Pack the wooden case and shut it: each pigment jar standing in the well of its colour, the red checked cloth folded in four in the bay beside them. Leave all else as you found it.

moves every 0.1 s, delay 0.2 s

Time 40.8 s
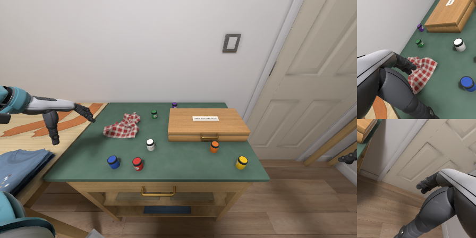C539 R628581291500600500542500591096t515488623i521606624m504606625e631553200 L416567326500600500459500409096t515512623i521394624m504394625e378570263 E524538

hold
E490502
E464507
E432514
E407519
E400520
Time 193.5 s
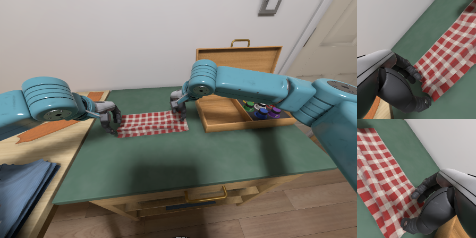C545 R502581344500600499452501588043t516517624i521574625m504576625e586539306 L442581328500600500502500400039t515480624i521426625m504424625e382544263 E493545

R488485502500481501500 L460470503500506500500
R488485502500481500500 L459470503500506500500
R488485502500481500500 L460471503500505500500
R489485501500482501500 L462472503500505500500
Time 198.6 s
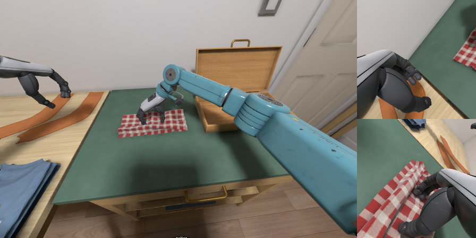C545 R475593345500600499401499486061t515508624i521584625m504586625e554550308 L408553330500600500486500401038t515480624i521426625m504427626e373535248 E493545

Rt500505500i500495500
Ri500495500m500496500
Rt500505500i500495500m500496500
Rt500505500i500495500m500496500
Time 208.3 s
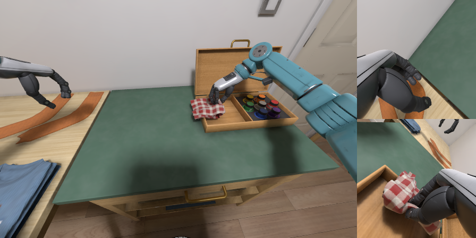C545 R547580358489599498401489489001t514534625i520549625m504550626e597547300 L408554330500600500486500401038t515480624i521426625m504427626e373535248 E493545

R525511503500500505500
R521513503500500505500
R517514502499500505500
R512513501499500504500
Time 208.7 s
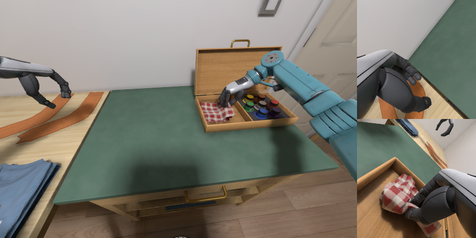C545 R558584359481598498402481489001t514534625i520549625m504550626e600550298 L408554330500600500486500401038t515480624i521426625m504427626e373535248 E493545

R508511501
R503506501500500501500
R501502500
hold
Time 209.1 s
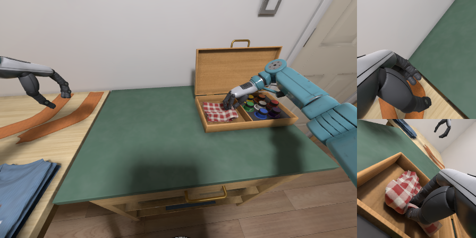C545 R562589360476597497403476489001t514534625i520549625m504550626e600552298 L408554330500600500486500401038t515480624i521426625m504427626e373535248 E493545

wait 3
Rt502514495i501494497m500499498
Rt501504498i502506500m500508499
Rt501496499i501514501m500512500
Rt500494500i500514500m500512500
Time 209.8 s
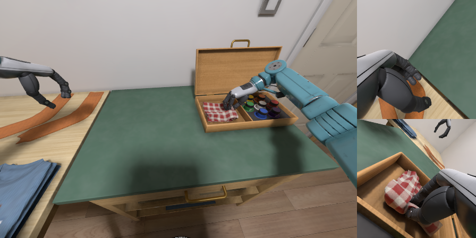C545 R563589360476597497404476489001t515535625i521551626m504551626e600552298 L408554330500600500486500401038t515480624i521426625m504427626e373535248 E493545

Rt500493500
Rt500497500i500504499
Ri500501500m500501500
Ri500499500
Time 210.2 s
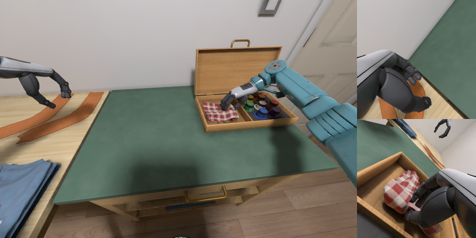C545 R563589360476597497404476489020t515530624i521565625m504564625e600552298 L408554330500600500486500401038t515480624i521426625m504427626e373535248 E493545

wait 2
R500494500
R500487500
R499479500500500499500e503488501
R499473500500500497500e503484502
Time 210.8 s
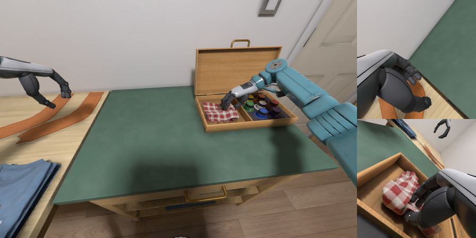C545 R563588360476597497404476489020t515529624i521564625m504565625e600552298 L408554330500600500486500401038t515480624i521426625m504427626e373535248 E493545

R499468500501500495500e502481502
R499466500501500492500
R499468500501500491500
R498475500501500492500
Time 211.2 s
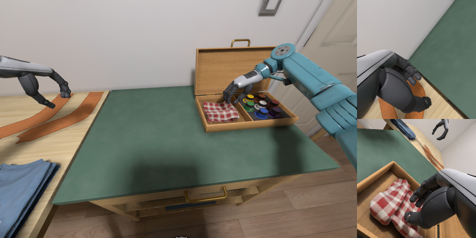C545 R563576360482598498402482489020t515529624i521564625m504565625e601546298 L408553330500600500486500401038t515480624i521426625m504427626e373535248 E493545

R498486500500500495500
R500495500
hold
hold
